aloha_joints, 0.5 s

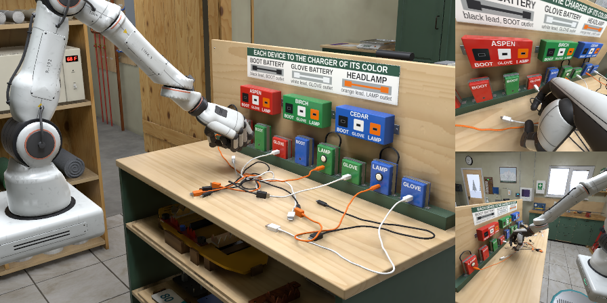R joints -3 12 124 -91 12 135, 677 28 74, 31 33 -89, 74 -68 1, 14, tips 24 42 155, 25 92 157, 9 62 105, -14 57 94, -30 55 84. Torso joints 517. Base. Camera -276 -1300 570, 55 78 -30, 81 -58 -2
[-0.047, 0.212, 2.158, -1.586, 0.208, 2.358, 0.10, 0.024, 0.042, 0.155, 0.025, 0.092, 0.157, 0.009, 0.062, 0.105, -0.014, 0.057, 0.094, -0.030, 0.055, 0.084, 0.517, 0.000, 0.000, 0.000]

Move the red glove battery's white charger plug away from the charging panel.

[-0.215, 0.356, 2.129, -2.109, 0.516, 2.818, 0.05, 0.025, 0.046, 0.153, 0.025, 0.085, 0.155, 0.009, 0.061, 0.104, -0.014, 0.057, 0.093, -0.030, 0.055, 0.085, 0.517, 0.000, 0.000, 0.000]
